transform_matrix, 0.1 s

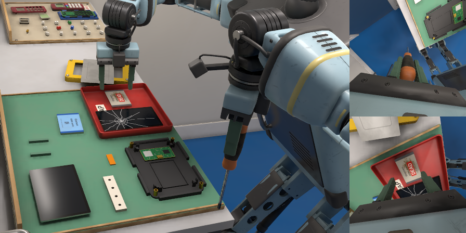R 415 -337 69, -2 0 -100, -99 16 2, 68. L 361 220 248, 0 -1 -100, -64 -77 1, 29. Base. Camera 758 813 708, -36 -78 -52, -93 35 13
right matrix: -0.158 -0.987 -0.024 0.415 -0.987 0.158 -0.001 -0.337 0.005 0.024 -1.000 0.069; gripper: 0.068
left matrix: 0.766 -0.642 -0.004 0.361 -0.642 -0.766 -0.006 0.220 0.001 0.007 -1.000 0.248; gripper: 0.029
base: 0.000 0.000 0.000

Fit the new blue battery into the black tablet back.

right matrix: -0.501 -0.865 -0.023 0.431 -0.865 0.502 -0.001 -0.327 0.013 0.020 -1.000 0.070
left matrix: 0.766 -0.643 -0.004 0.361 -0.643 -0.766 -0.006 0.220 0.001 0.007 -1.000 0.248; gripper: 0.000
